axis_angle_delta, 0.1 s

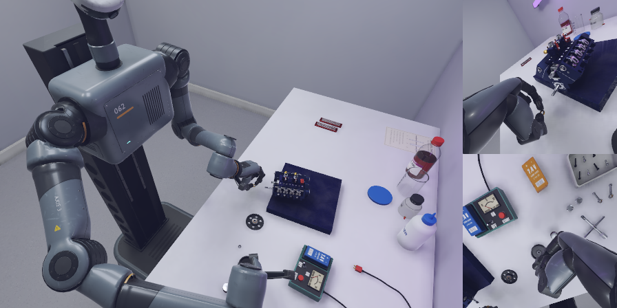R 562 -119 103, -39 82 -42, 17 -38 -91, 0, tips 24 43 81, 23 47 124, 6 44 75, -13 40 67. L 430 168 33, 16 11 -98, -27 -95 -15, 0, tips 17 -33 108, 25 -54 110, 6 -45 65, -13 -42 58. Camera 672 -424 832, -35 61 -71, 87 50 0

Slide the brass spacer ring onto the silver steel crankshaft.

right position: 0.0 0.0 0.0; thumb: 0.1 0.2 0.0; index: 0.0 0.1 0.0; middle: 0.0 0.0 0.0; ring: 0.0 0.0 0.0
left position: 0.0 -0.2 0.2; rotation: -0.06 -0.95 0.32 9.5; gripper: 0.0; thumb: 0.1 -0.5 -0.1; index: 0.0 0.5 -0.3; middle: 0.0 0.0 0.0; ring: 0.0 0.1 0.0
